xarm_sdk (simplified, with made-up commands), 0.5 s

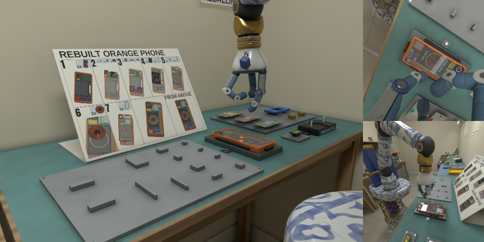R 513 -53 111, -10 -4 -99, 96 25 -11, 10, tips 0 0 147, 16 10 108, -17 10 108. Camera -64 429 265, 87 -42 -26, -43 -90 0
arm.set_servo_cartesian([513.0, -52.5, 111.0, -173.7, 0.6, 104.5])
arm.set_gripper_position(59)
arm.move_thumb(0.0, -0.4, 147.1)
arm.move_index(16.3, 9.8, 108.1)
arm.move_middle(-16.9, 9.5, 108.0)

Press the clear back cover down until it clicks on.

arm.set_servo_cartesian([486.6, -58.0, 128.6, -180.4, 0.3, 104.5])
arm.set_gripper_position(61)
arm.move_thumb(0.0, -0.1, 146.9)
arm.move_index(16.3, 9.9, 108.0)
arm.move_middle(-17.0, 9.5, 108.0)
